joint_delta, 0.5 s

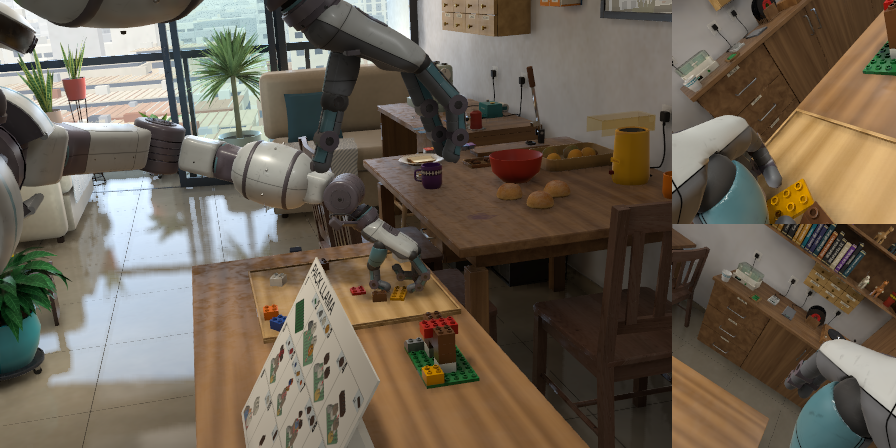R joints 18 123 22 119 102 -58 43, 602 -348 504, 0 0 -100, 100 0 0, 119, tips 21 -14 152, 30 130 154, 6 130 155. L joints 93 59 -89 84 82 -37 0, 807 378 15, 0 -1 -100, -90 44 0, 20, tips 24 -30 133, 25 -87 135, 9 -54 93. Torso joints 488. Base. Camera 391 -1149 684, 17 94 -30, 98 -21 -7

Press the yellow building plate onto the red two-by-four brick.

Rt500500500 L500500501498502500497490t500495500i501510500m500500500 B500500500
